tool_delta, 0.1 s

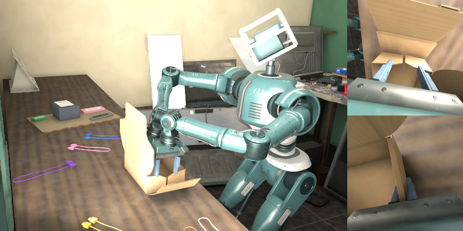R -110 698 1471, -35 92 -18, -44 1 90, 9. L -6 633 1250, -6 100 8, -91 -2 -41, 66. Base. Camera 1516, 1 31 95, 100 -3 0

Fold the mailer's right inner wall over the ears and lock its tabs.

R494507521498502502498 L501498501501501506500 B500500500
